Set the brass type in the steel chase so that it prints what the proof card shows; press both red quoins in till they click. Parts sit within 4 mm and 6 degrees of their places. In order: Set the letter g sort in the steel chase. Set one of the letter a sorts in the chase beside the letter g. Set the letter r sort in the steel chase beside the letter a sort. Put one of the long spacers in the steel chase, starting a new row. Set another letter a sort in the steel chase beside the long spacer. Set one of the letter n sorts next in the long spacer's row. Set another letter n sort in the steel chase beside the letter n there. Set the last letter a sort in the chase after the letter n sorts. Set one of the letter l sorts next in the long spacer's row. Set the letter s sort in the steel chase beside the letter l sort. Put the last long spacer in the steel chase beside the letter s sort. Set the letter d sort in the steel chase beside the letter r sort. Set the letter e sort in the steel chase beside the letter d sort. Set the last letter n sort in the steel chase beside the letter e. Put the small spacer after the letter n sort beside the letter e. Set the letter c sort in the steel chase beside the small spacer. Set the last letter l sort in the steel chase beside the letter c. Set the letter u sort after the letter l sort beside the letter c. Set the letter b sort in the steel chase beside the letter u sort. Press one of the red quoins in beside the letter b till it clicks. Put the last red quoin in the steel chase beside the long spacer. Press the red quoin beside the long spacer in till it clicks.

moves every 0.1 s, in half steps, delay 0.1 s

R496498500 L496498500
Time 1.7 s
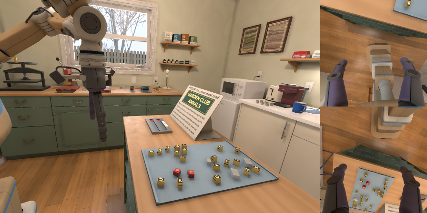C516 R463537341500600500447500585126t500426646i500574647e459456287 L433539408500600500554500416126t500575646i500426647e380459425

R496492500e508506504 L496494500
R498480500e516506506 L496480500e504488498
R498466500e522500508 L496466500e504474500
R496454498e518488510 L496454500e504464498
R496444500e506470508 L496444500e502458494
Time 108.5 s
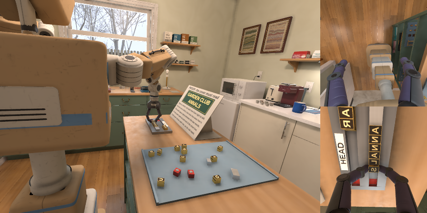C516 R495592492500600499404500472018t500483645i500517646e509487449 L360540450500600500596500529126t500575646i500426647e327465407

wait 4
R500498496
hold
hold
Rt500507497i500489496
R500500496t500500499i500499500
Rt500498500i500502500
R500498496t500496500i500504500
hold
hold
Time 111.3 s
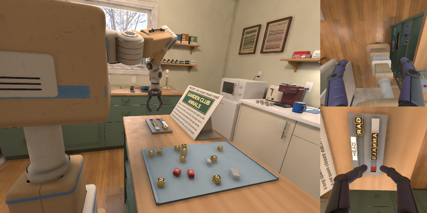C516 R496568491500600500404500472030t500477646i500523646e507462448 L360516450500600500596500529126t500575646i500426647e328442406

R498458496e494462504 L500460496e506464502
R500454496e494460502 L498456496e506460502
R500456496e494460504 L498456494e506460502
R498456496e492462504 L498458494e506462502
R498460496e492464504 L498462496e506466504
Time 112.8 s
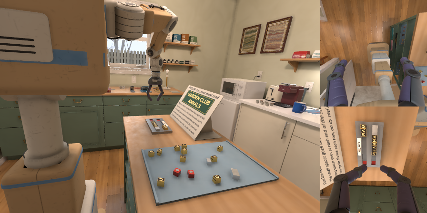C516 R497553490500600499404500472032t500475646i500524646e507445448 L360500450500600500596500529126t500575646i500426647e328426407

R539520439498506500500 L500498494
R554526421498510500500
R560530411496512498500
R564534405496512498500
R564534405496512500500
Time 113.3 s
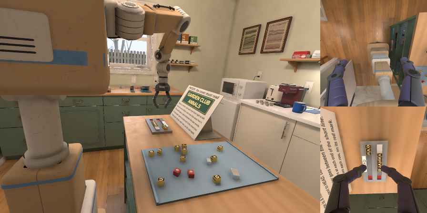C516 R512562469501600497402500481034t500475646i500525646e524448438 L360500450500600500596500529126t500575646i500426647e328426407

R564532407496512500500
R566532405496512498500
R564530405496512498500e549526437
R564530403494512498500e537520445
R564528405494512498500e519502466
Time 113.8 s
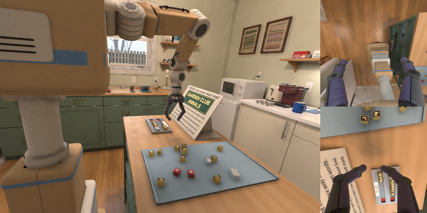C516 R530572444500600493400499492034t500475646i500525646e539454420 L360500450500600500596500529126t500575646i500426647e327426407

R566528401496512498500e510494480
R568524399496512498500e506494486
R568520401496512498500
R568518401496514500500
R570516398496514500500
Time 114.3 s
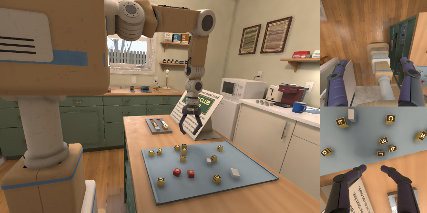C516 R551580415499599488400499506034t500475646i500525646e541454415 L360500450500600500596500529126t500575646i500426647e328426407

R570514398496512500500
R566508401496512500500
R566502401496512498500
R568500399496512498500
R566498403496510500500
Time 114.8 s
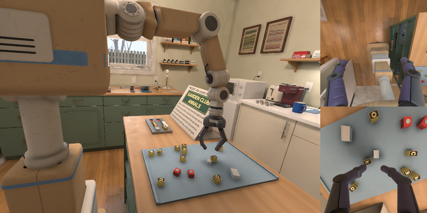C516 R568582391497599485401500516034t500475646i500525646e544462409 L360500450500600500596500529126t500575646i500426647e328426407

R564498405498508500500
R558502413500506498500
R543508435500504498500
R525510459
R512504480
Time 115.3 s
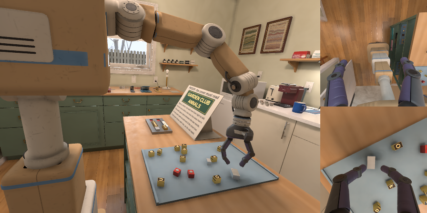C516 R582584371496599483402499521034t500475646i500525646e546474398 L360500450500600500596500529126t500575646i500426647e328426407

hold
R498498498
R498498498
hold
hold
R498510500
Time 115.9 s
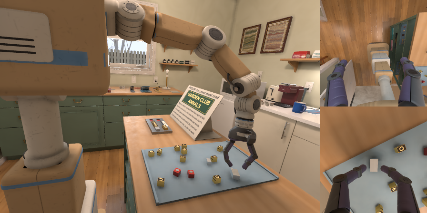C516 R582584371497599484402500521034t500475646i500525646e546475398 L360500450500600500596500529126t500575646i500426647e328426407

R498522502
R498528502
R498526498t500504500i500495500
R498518498
R498512498t500504500
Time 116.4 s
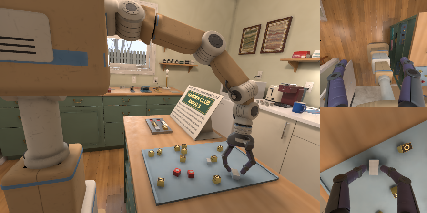C516 R582592372496599484402500521028t500477646i500522646e546480394 L360500450500600500596500529126t500575646i500426647e328426407

Rt500504500i500495500
Rt500504500
Rt500503499i500494498
Rt500512495i500481492
R498498498t500520491i500469485
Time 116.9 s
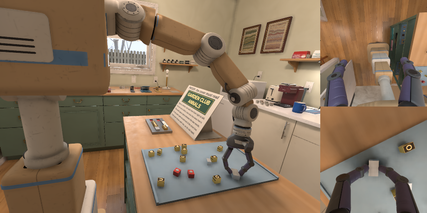C516 R582592372497599484402500521020t500481645i500517646e546481394 L360500450500600500596500529126t500575646i500426647e328426407

Rt500520491i500470485
Rt500520491i500471486
Ri500473487
R498484498t500519492i500474488
R498462498t500518492i500475488
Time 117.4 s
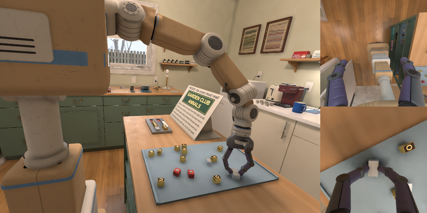C516 R582592372497599484402500521018t500482645i500516646e546480395 L360500450500600500596500529126t500575646i500426647e328426407

R488446512500504500500t500518493
R469440541500510502500t500517493i500475489
R451450567500526502500
R438472587500546500500i500476489
R430490598500558500500
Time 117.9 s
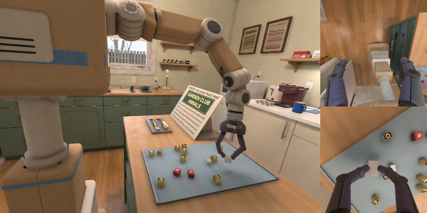C516 R573580385494599485408501540018t500482645i500517646e545464407 L360500450500600500596500529126t500575646i500426647e328426407

R428496602500566502500
R430498598500568502500
R430496598500568502500
R430496598500568502500
R428496600500570500500
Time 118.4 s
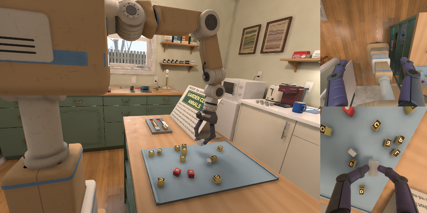C516 R553580413486599491450500587018t500482645i500517646e543457412 L360500450500600500596500529126t500575646i500426647e328426407

R428496598500570500500t500516494i500477490
R430496596500568502500
R430496598500568502500
R428496598500568500500
R428496600500570500500t500515494i500478491
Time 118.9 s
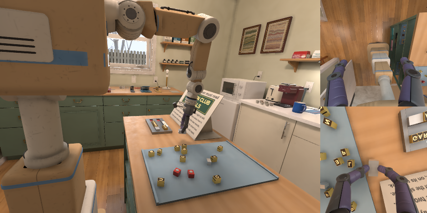C516 R534580441483599501513501599018t500482645i500517646e544462411 L360500450500600500596500529126t500575646i500426647e328426407

R428496598500570500500t500514494i500479491
R430496596500568500500
R428496598500570500500i500480491
R430496596500568500500
R426496598500568498500t500514495
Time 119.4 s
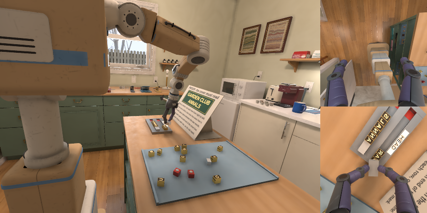C516 R515580469487598511572502570018t500482645i500517646e538486415 L360500450500600500596500529126t500575646i500426647e328426407

R426498598500564498500
R426498598500560498500
R432506591500544498500
R438522583500526498500t500513495i500481492
R455534559502512498500
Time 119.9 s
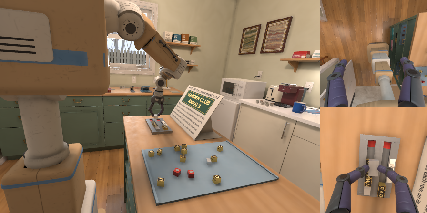C516 R496582496493599515595503530018t500482645i500517646e514500436 L360500450500600500596500529126t500575646i500426647e328426407

R483538524
R500530502t500512495i500482493
R504514494502500498500
hold
hold
